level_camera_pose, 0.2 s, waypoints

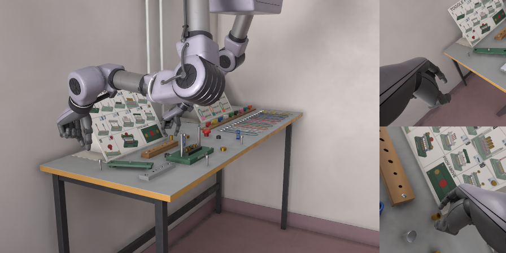R -91 463 1835, 0 99 17, -100 0 0, 15, tips 15 25 124, 22 68 125, 5 43 74, -11 40 66, -27 38 59. L -309 315 1123, 10 99 10, 71 0 -70, 15, tips 15 -25 124, 22 -67 126, 5 -44 74, -11 -40 66, -27 -38 59. Base. Camera 496, 0 23 97, 100 0 0
R477616709500599517400500500015t500500500i500500500m500500500r500500500l500500500 L423579531510599510571500430015t500500500i500500500m500500500r500500500l500500500 B500500500

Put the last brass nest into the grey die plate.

R477617709500599517400500500015i500499500
